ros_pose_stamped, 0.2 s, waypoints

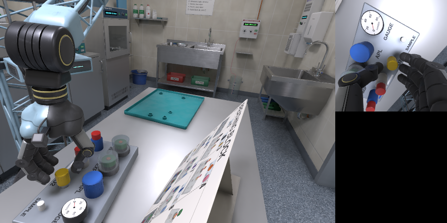R 775 -223 105, -3 -4 -100, -64 -77 5, 37, tips 0 -31 176, 30 28 178, 0 29 178, -30 29 178. Base. Camera 1180 -348 439, -55 72 -43, 77 63 6
pose: {position: {x: 0.7748, y: -0.2228, z: 0.1046}, orientation: {x: 0.941, y: -0.338, z: -0.009, w: 0.026}}
gripper: {position: 0.0370}
thumb: {thumb_x: 0.0000, thumb_y: -0.0310, thumb_z: 0.1759}
index: {index_x: 0.0303, index_y: 0.0285, index_z: 0.1779}
middle: {middle_x: 0.0000, middle_y: 0.0293, middle_z: 0.1784}
ring: {ring_x: -0.0303, ring_y: 0.0285, ring_z: 0.1777}
base: {forward: 0.0000, left: 0.0000, turn_left: 0.000}

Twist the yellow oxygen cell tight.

pose: {position: {x: 0.7720, y: -0.2226, z: 0.1066}, orientation: {x: 0.989, y: -0.149, z: -0.004, w: 0.027}}
thumb: {thumb_x: 0.0000, thumb_y: -0.0316, thumb_z: 0.1755}
index: {index_x: 0.0303, index_y: 0.0280, index_z: 0.1777}
middle: {middle_x: 0.0000, middle_y: 0.0299, middle_z: 0.1783}
ring: {ring_x: -0.0303, ring_y: 0.0278, ring_z: 0.1774}
base: {forward: 0.0001, left: 0.0000, turn_left: -0.001}
